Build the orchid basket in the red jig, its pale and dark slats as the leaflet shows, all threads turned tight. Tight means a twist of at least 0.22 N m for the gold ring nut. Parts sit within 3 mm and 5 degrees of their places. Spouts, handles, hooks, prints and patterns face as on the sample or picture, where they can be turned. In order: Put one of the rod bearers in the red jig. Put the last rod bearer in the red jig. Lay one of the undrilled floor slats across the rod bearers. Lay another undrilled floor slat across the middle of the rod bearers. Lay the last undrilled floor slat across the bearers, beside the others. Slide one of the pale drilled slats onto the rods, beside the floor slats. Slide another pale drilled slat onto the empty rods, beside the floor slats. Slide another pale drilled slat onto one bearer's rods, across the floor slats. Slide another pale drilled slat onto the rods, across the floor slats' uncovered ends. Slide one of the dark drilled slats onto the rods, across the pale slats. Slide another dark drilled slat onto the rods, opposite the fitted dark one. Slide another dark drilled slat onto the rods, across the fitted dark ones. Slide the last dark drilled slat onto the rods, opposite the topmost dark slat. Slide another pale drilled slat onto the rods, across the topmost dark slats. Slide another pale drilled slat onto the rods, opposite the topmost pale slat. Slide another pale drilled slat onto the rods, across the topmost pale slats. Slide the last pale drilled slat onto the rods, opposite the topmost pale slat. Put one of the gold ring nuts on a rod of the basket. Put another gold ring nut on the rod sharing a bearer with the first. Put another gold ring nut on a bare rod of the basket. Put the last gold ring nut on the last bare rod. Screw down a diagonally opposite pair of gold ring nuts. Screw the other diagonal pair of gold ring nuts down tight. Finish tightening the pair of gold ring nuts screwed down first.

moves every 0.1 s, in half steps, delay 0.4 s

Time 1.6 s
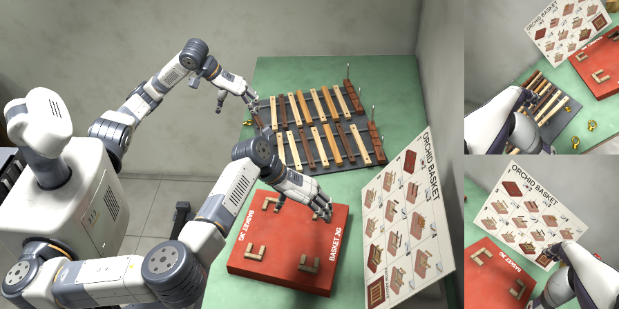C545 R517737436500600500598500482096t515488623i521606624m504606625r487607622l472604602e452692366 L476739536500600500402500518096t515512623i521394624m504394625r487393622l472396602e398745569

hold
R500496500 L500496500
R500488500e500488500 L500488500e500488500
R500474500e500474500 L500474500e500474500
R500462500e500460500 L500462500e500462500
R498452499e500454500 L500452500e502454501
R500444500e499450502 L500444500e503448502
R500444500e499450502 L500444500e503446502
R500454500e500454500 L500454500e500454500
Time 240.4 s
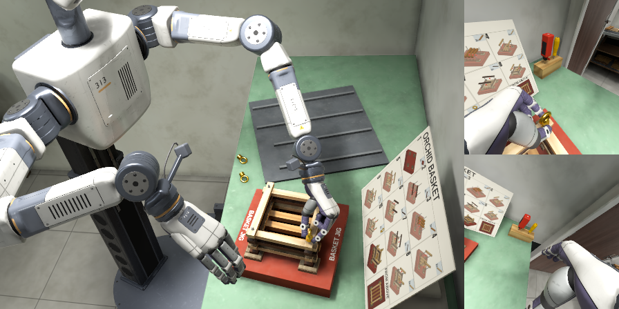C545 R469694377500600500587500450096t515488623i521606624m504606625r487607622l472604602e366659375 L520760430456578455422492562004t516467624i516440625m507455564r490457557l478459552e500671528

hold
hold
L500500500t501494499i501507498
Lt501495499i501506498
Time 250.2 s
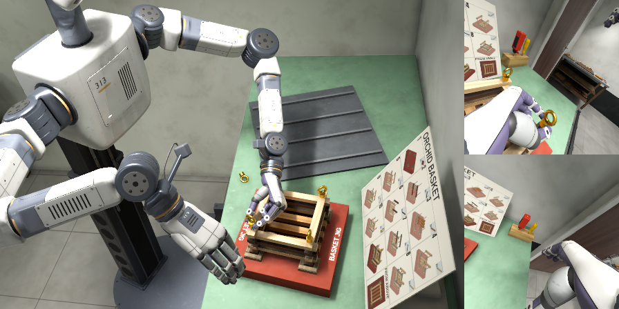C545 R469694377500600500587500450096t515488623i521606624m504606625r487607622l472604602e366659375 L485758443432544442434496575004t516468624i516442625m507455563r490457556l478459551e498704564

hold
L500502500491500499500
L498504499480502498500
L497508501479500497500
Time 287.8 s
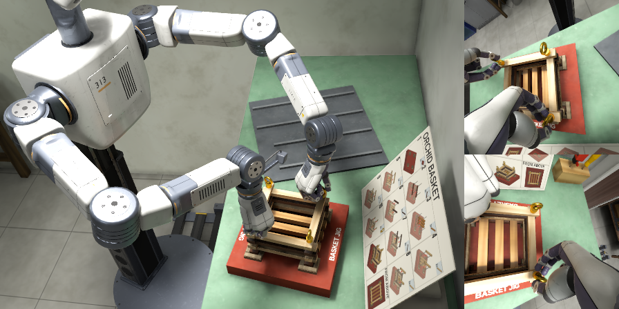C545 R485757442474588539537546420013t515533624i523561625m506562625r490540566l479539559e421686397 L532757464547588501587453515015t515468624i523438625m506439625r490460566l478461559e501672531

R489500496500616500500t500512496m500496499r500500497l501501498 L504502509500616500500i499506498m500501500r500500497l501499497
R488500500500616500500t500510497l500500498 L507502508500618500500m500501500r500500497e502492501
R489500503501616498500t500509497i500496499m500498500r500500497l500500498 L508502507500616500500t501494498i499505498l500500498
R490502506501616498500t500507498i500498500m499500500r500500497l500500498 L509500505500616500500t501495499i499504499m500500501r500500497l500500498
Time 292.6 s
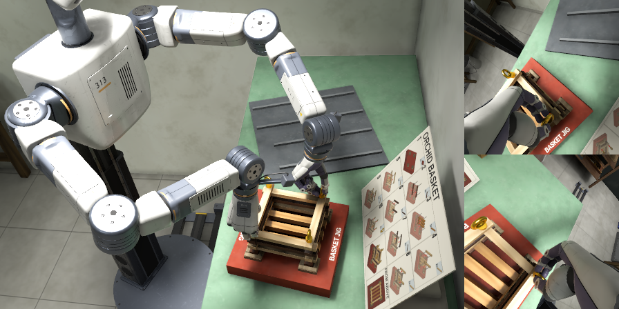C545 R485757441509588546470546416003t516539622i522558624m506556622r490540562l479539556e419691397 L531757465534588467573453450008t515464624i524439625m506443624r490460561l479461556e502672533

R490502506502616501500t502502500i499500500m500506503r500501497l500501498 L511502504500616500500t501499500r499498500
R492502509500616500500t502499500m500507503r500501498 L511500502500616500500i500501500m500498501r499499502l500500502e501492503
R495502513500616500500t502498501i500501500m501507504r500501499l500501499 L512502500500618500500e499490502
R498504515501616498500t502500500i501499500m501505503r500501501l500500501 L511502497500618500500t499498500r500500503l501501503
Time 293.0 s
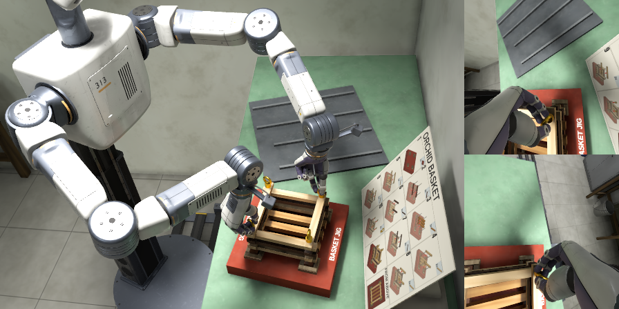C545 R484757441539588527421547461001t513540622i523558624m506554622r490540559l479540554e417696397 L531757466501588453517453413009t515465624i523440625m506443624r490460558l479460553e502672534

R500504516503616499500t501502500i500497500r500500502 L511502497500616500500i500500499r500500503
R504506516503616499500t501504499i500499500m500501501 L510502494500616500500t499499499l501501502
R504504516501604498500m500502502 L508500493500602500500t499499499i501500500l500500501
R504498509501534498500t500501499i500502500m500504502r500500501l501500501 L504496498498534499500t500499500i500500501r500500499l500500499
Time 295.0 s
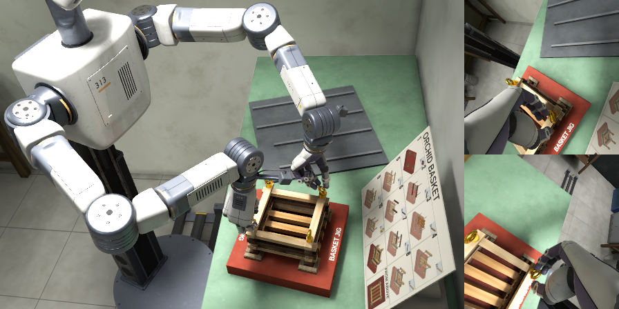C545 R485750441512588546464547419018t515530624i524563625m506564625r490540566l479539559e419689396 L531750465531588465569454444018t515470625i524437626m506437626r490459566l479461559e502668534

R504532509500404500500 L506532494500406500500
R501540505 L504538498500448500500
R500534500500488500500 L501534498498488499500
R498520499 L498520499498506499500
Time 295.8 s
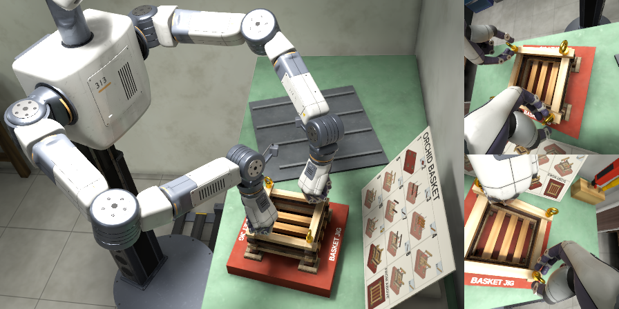C545 R485757442461588527563547438018t515530624i524563625m506564625r490540566l479539559e420687397 L533757464544588518576453546017t515469625i524437626m506437626r490459566l479461560e501670530

hold
R500500496500544500500t500501500i500499500m500499500 L498500503500544500500t500498500i500502500m500501500
R498500492501588498500t500508498i499496499m500496499r500500499 L494500506500588500500t501494499i500504499m500503499l500500499
R494500490501614498500t500503500i500497500m500497500r499500500 L492502509500614500500t501489497i499506498m500505498r500500497l500500498
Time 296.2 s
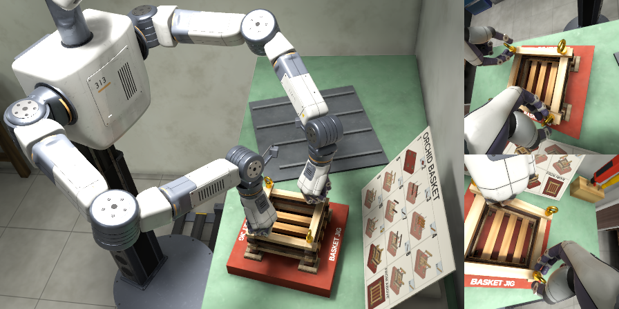C545 R485757442462588527563547438018t515530624i524563625m506564625r490540566l479539559e420688397 L533757464544588517576453545017t515469625i524437626m506437626r490459566l479461560e501670530

R491500492500616500500t501510497i499495498m500495498r500500499l500500499 L496502511500616500500t501488497i499506498m500506498l501500497
R491500492501616503500t502519493i499492497m499492496r500500497l500500498 L498502511502614501500t501489497r500500497
R490502494502616501500l501500497 L501500510502616501500t501492497i499506498r500500497l501499497
R490502494500614500500t501514495m499493497r500500497 L504502509500616500500t501495498i499505499
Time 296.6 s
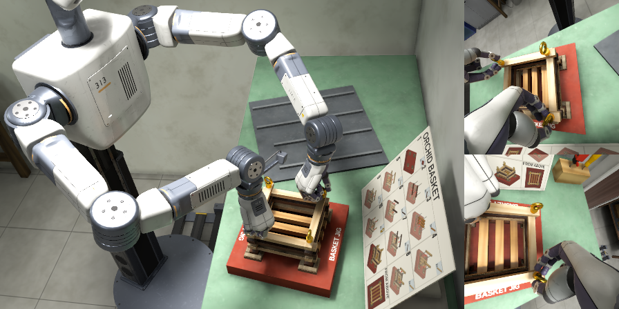C545 R485757442474588539537547420013t515533624i524561625m506561625r490540566l479539559e420689397 L532757464547588500587453515014t515468625i524439625m506439625r490459566l479461559e501671531

R488500497500614500500i499494499r500500497l501501497 L504502509500616500500t501497499i500504499m500499500r500500497l500500498e501496505
R488500500500616500500m500496499 L507502508500616500500t501498500m500498501r500500497l500500498e500490504
R489500503502618501500t500509497i499496499m500498500r500500497l500500498 L508500507500616500500r500499498l500499498
R490502506502616501500t499504499i499499499m501501501r500500497l500500498 L510500506500616500500i499502500l500499500
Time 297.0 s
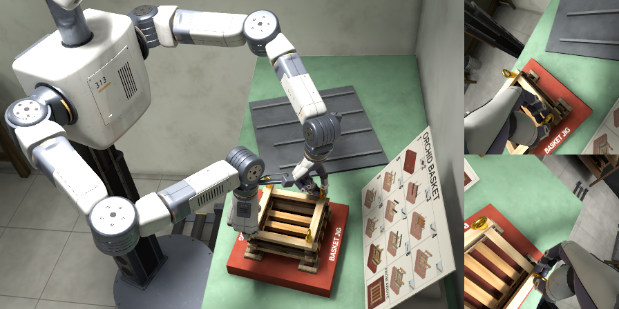C545 R485757441509588547470547417005t516538622i523557623m506558623r490540563l479539557e418693397 L531757465534588468573454449007t515464623i524439625m506444623r490459562l479460555e502673533

R492502509502616501500t499503499l500500498 L511500504500614500500t500498500m500499501r500499501
R494502510500616500500t499502499m500502501r500501498l500501498 L512502503500616500500r500500502l500501502
R496502511500616500500t499502500i500499500 L512502500500616500500t500499499i500501499m500498500r500500503l500501502
R497502512501616498500m500499500r499502499l500501500 L511502497500616500500t500498499m500499500l500501502
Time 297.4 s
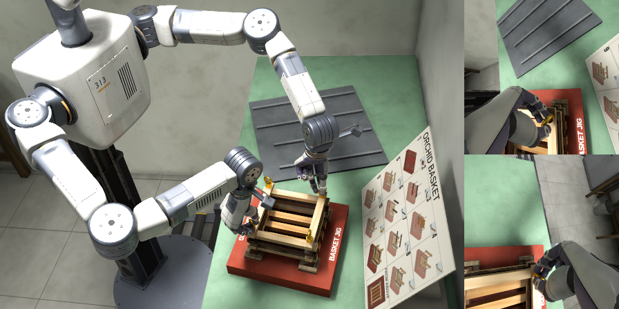C545 R484757440539588527420547462004t516538623i523557624m506557623r490540560l479539554e417697397 L531757466501588453517454413010t515466624i524440625m506442624r490459559l479460553e502672534

R499502513501616498500t500505499m500497499l500501500 L509500496500616500500r500501502l501500502
R502500513500616500500t500505498 L510500494499616502500i500501500
R503500511500602500500t500503499m500498500 L507500495499602502500t500497499m500501500r500500501l500500501
R502496504500534500500t500501500m500499500 L503496499498534499500t500499500i500501500r500499500l500500499e502492501
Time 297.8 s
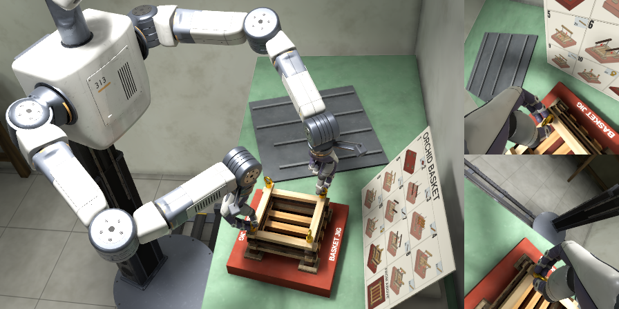C545 R483757441546588492416547528008t515536624i523557624m506560625r491541557l479540552e415702399 L532757467468588466451454426012t515467624i523440625m506441625r490459561l478460555e502672535

R499490497500456500500t500498500i500501500m500501500 L497490505498456499500t500501500i500499500m500499500r500499499
R499478490500402500500t500497500i500503500m500504500 L492478507500402500500t500502500i500498500m500497500l500500499
R498470487500382500500m500503500 L490470506500382500500i500499500
R501466487500376500500 L487466502500376500500t500502500i500499500m500498500r500500501l500500501
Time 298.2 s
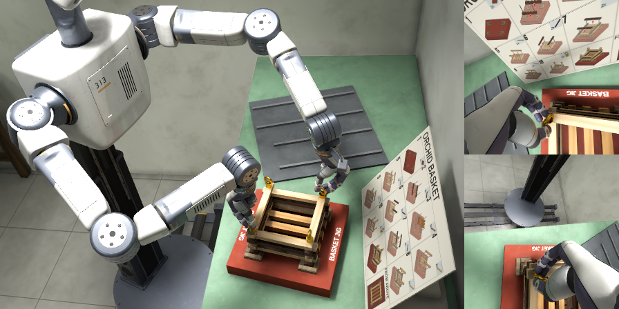C545 R482757442530588464454547576008t515536624i523557624m506560625r490542557l478541552e414707400 L533757467453588495415453475012t516467624i523440625m506441625r490459563l479460557e502673535

R504472486500376500500 L488472500500376500500i500499500m500498500r500500502l500500502
R507482488500376500500t500499500r500499501l500499501 L489482498502376501500e498488492
R510492490500376500500t500498500i500501500r501498503l500500503 L490492497502376501500i500499500r500500502l500500502
R511500493500376500500i501502501r500499506l500498505 L490500494500376500500i500499500
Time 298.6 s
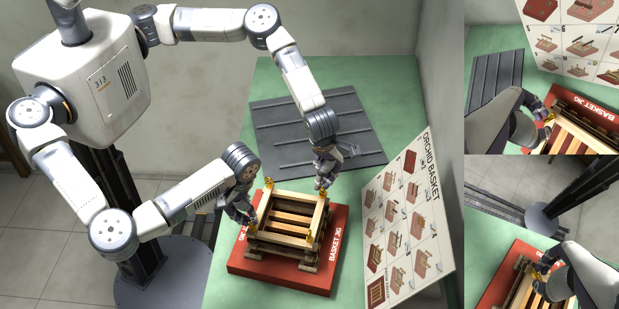C545 R483753441546588489419547535014t515533624i523560624m506563625r490542557l478541552e415702399 L532753467466588468445453431016t515469624i523439625m506438625r490459562l478460556e503670536

R512500495500376500500m500501500l500499503 L491500492500376500500
R512500500500378500500t500499501i501502501r500500504l500500503 L492502491500378500500r500501501l501500501
R512500503498378499500l501500502 L495500488500378500500
R512500503498376499500i500501500r500500502 L497500489500376500500e498498487
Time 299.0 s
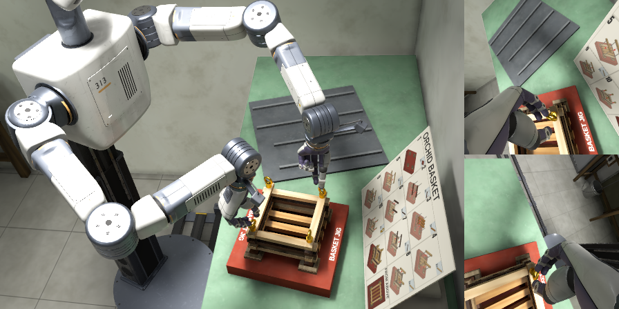C545 R484750440540588526420547464015t515532624i523561624m506563625r490540559l478541554e417696397 L531750466500588453514453413018t515470624i523437625m506437625r490459564l478460558e502667535

R511500504498376499500r500500502l500500501 L502500489500376500500e497494489
R510500506500378500500l500500501 L504500489500378500500e496492491
R507504511499380502500 L504502489498380499500e498492492
R506518510500386500500 L505516491498386499500
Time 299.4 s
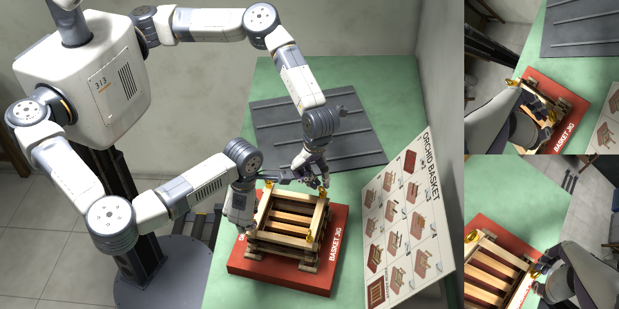C545 R485750441508588547472547416018t515530625i524563625m506563625r490540564l478540558e418690396 L531750464535588469574453451018t515470624i524437625m506437625r490460566l479460559e502668534

R504532509500404500500l501499501 L506534494500406500500
R501540505 L504540498499448502500
R501532503498488499500 L501534498500488500500
R498520499 L500520500498506499500
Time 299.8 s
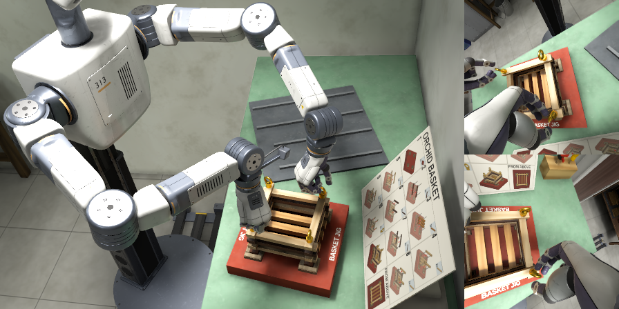C545 R485750442471588538542547422018t515530625i524563625m506564625r490540566l478540559e420686396 L532750464547588504586453520018t515470624i524437625m506437625r491460566l479460559e501667532

R498508499501506498500
L499500502
hold
hold
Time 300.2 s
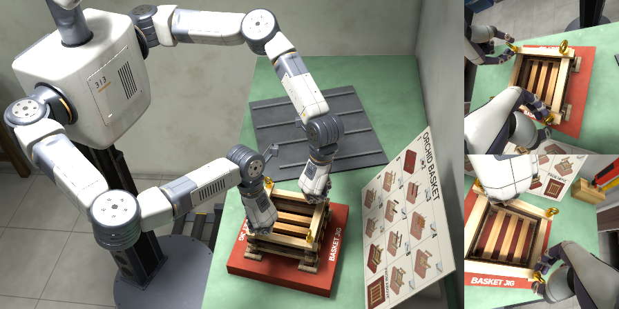C545 R485756442461588526564547439018t515530625i524563625m506564625r490540566l479539560e420688397 L533756464543588518576453546018t515470624i524437625m506437625r491460566l479460559e501670530

R500500496500544500500t501504499i500499500 L498500503502544501500t500497500
R498500492499586502500t501513496i499495498m500495498r500500498l500501498 L493500508502586501500t500493498i500503499m500503499r500500499l500500499
R494500490499612502500t501505499i500499500m500499500r499500500l500501500 L492500509500612500500t500498499i500501500m500501500r499500500l500501500
R492500491500614500500t501513496i499495499m499495498r500500498l500500498 L494500510500616500500t500494498i500503499m500503499r500500499l500500499
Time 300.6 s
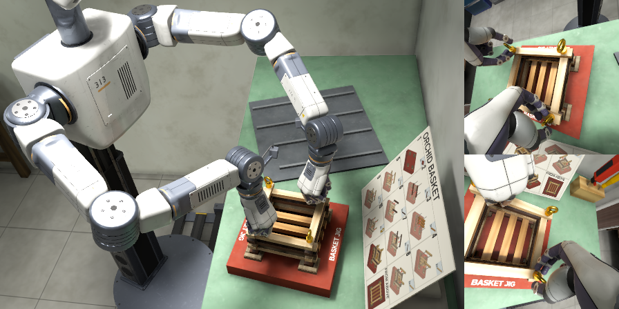C545 R485757442462588528563547438018t515530625i524563625m506564625r490540566l479539560e420688397 L533757464544588517576453545018t515470624i524437625m506437625r490460566l479460559e501670530

R491500492500616500500t502521491i499492497m499491496r500500497l500500497 L498500511500616500500t501488497i499505499m500504499r500500497l500500497
R488500493500616500500t503524489i498490496m499489495 L501502510500616500500t501486496m500505498l501500497
R490500494500616500500t502519492m500491496r500500497 L501502510500616500500t501489497i499506499r500500497l501499497
R488500497500616500500t501514495i499493498m500495498r500500497l501501498 L502502508502616501500i499508498m500502499r500500497l501499498
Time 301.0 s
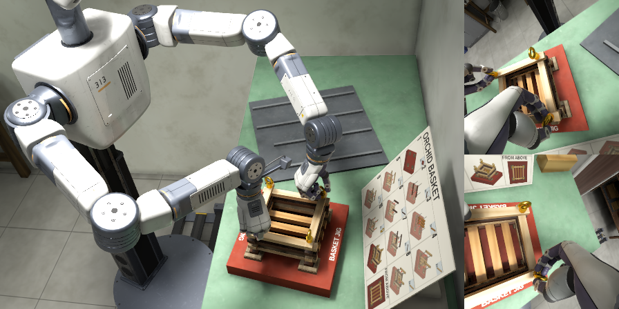C545 R485757442482588543521547414011t515535624i524561624m506562624r490540565l479539559e420690397 L532757464547588492588453498015t516468624i524438625m506438625r490460565l479461559e501671531

R488500500502616501500t500508497i500495499m500499500l501501498 L505502507502616501500l500500498e500494500
R489500503502616501500t500507497i500496499m500501501r500500497l501501498 L508502507500616500500t501491497m500501500r500500497l500500498
R491500504500616500500t499505498m500502501l500500498 L509502505500616500500m500501500l500500498
R492500507500616500500t500505499i499497500m500502502r500501497l500500498 L511502504500616500500t501492498r500499497l500499498
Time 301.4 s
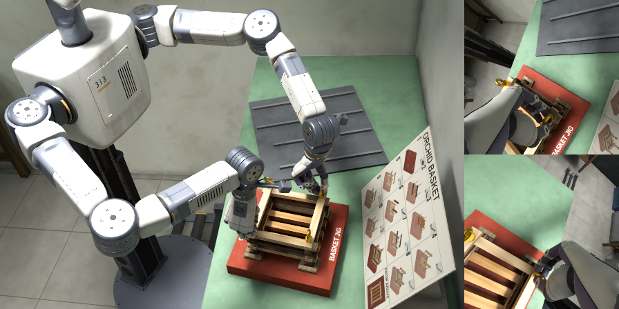C545 R485757441518588543455547424003t516540622i523559624m506557622r490540562l479539556e418694397 L531757465527588461562453437007t516463623i523439625m506443623r490460562l479460556e502672533

R492500509501616498500t500503499i500499500m500501501 L512502503500616500500t501493498i499505498l500499498
R496500511501616498500t501504499i500498500m500499500l500501499 L511502502499614502500t501494499i499504499m500499501
R497502512501616498500m500497499r499501499l500501499 L512500500499616502500t501495498r499499499l500499499
R499500513500616500500t500503500i500499500r499502500 L511500497499616502500t501495499i500503499m500498501
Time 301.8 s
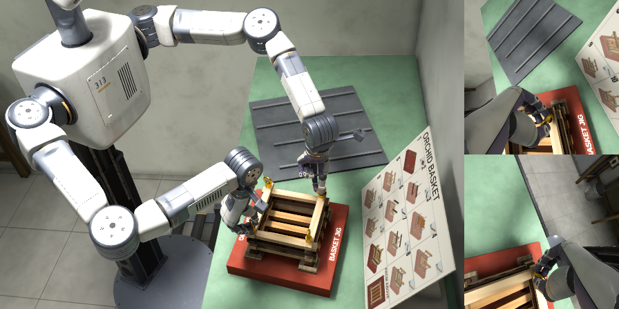C545 R483757440543588518414546477005t515539623i523559624m506559623r490540559l479540553e416700398 L531757466492588454499454411007t515463623i524440625m506444623r491460559l479460553e502672534

R501500514500616500500t500502500m500498500l500500501 L511502497498616499500t500497499i500502499m500498501r499498500e502498501
R504500514500604500500t500502500i500501500m500499500r500500501 L509500496498602499500t500498500i500501500r500499500l500500501
R501496505501534498500t500501499i500501500m500499500r500499500l500500501 L503496499500534500500t500499500m500501500r500500501
R499490497501456498500t500500499m500502500l500500499 L497490505500456500500t500500499i500499500m500500499r500501500l500501500
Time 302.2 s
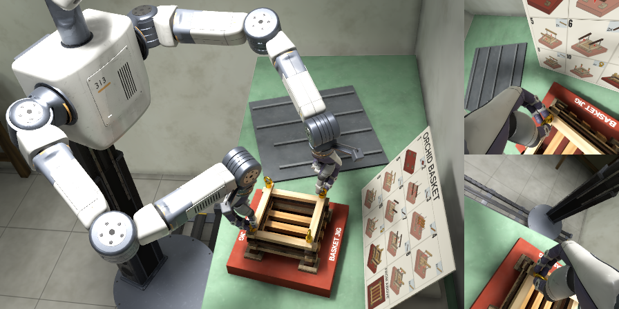C545 R483757441544588483423547543007t515538623i524558625m506560624r490541557l478541551e415705399 L532757467462588472438453437008t516465624i523440625m506443623r490459557l478459551e502672535

R497478489500400500500t500499499i500502500m500503500 L493480508500402500500t499502499i500497500m500499499l500500499
R498468487500382500500m500502500e507468488 L492468507498382499500i500498500m500498500
R501466487500376500500 L487466502500376500500
R505472487500376500500 L487470499500376500500t500501501m500497501r500500502l501502503
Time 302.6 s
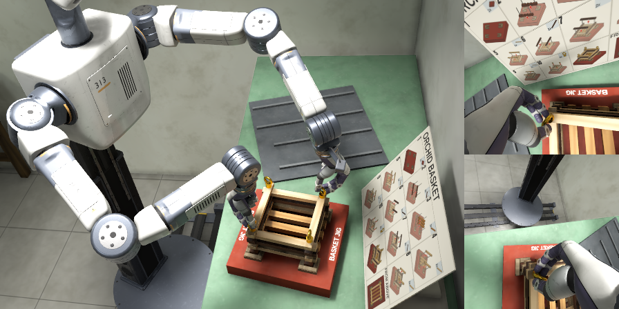C545 R482757442533588466450547573008t515536624i524559625m506560625r490542557l478541552e414708401 L533757467453588492417453470010t516466624i524440625m506442624r490458557l478458552e502672535

R507484488499376502500t500498500r500500502l501500501 L488482497502376501500t500501501i500499500m500497501r500501506l501501503e498486492
R510494490499378502500t500497501i500501500m500501500r500499504l501498503 L490492497500378500500m500497501l501502506
R511500493500376500500t500496501i500502500r500499503l501498505 L490500494500376500500t499501500m500498501l500500504
R512498495500376500500i500502501r500499506l500499503 L492500491500376500500r500500502l500500502
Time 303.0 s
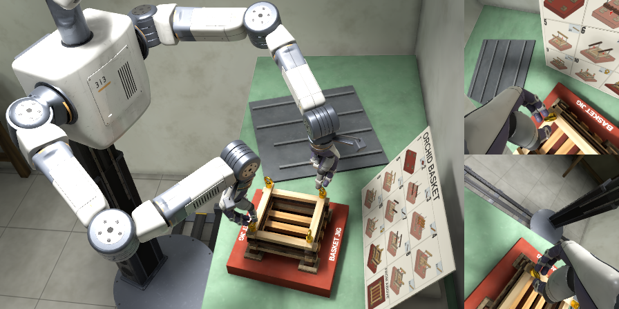C545 R483751441548588499413547517012t515535623i524561625m506562625r490541557l478541551e415702398 L532752467473588461461453421013t516468623i524438625m506441624r490459557l478458551e503669536

R511500497500376500500l500500502 L493500489500376500500r500500502l500500502
R512500500498376499500r500500504l500500502 L494500490500376500500r500500502
R512500503500376500500 L497502489500376500500r500500502
R512500507500376500500r500500502l501500502 L502502489500376500500r500500502l501500501e497496489
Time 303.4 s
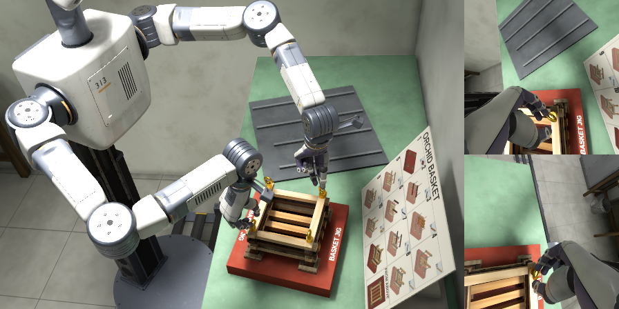C545 R484750440533588534428547448016t515532624i524562625m506563625r490540560l479539555e417696397 L531750466510588454531453417017t515469624i524437625m506437625r490460563l478460557e502667535

R511500509500376500500r500500501 L503502490500376500500e497494489
R508502509498378499500m500500501l500500502 L506502490500378500500e495490493
R506518510498386499500 L505516491500388500500l500500501e496500491
R503532511500404500500l500500501 L507530492500404500500e494506490
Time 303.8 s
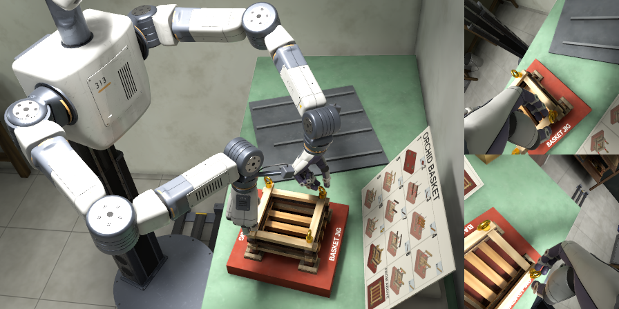C545 R485750441498588547490547412017t515531624i524563626m506563625r490540565l478539557e418691396 L531750464541588476582453467017t515469624i524437625m506437625r490460565l478461558e502668534

R501540505 L504540498
R500534500500488500500 L501534498498486499500
R499520497 L499522502498508499500
L499508502
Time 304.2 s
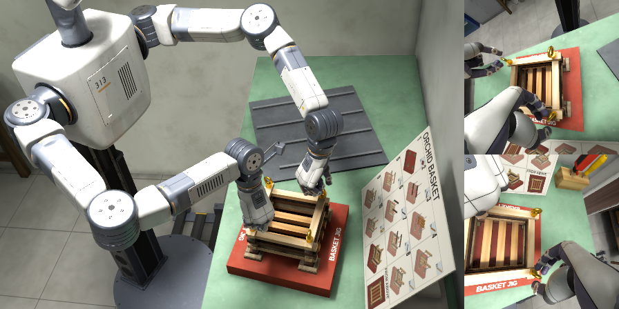C545 R485752442465588532555546430017t515531624i524563626m506563626r490540566l478539559e420687397 L533752464546588512581453534017t515469624i524437625m506437625r490460566l479461559e501667531

hold
R499500502
hold
hold
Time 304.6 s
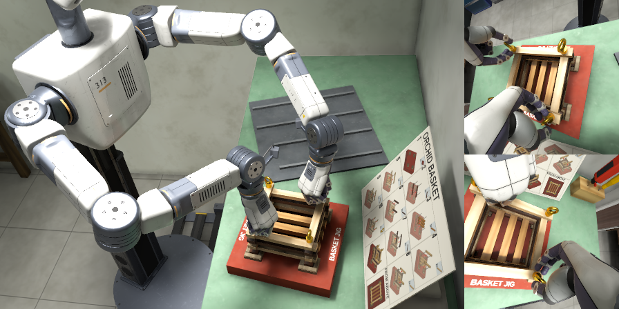C545 R485757442461588527563547438017t515531624i524563626m506563626r490540566l478539559e420689397 L533758464544588517576453545017t515469624i524437625m506437625r490460566l479461560e501670530

R500500500500506500500t500504501i500495500m500495500 L500500500500504500500t500496500i500504500m500505500
R499500497500528500500 L497500501500526500500
R499500495500550500500t500504500m500499500 L496500502500550500500t500496500i500504500
R497500494500566500500t500506498i500498499m500496498r500500499 L496500507502566501500i500501500m500501500
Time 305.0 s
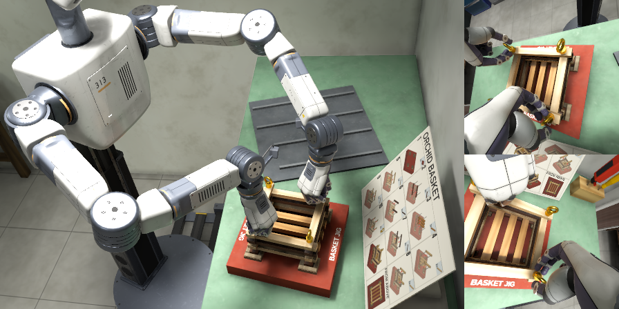C545 R485758442462588527563546438017t515531624i524563626m506563626r490540566l478539559e420690397 L533758464544588517576453544017t515469624i524437625m506437625r490460566l479461560e501670530

R497500494500570500500t501508497i499498499m500495497r500500497l501500497 L496500507500570500500t501493498i499502499m500502499r500500498l500500498
R496500495500570500500t501511496i499495498m499491496 L497502505500570500500t501487496i499505498m500504498r500500497
R496500495502570501500t501511497m499491497r500500497 L499502506500570500500i499506498l501500497
R495500497502570501500t501509498i500498500r500500497l501500498 L499502506500570500500t501487496i499508498m500504498r500500497
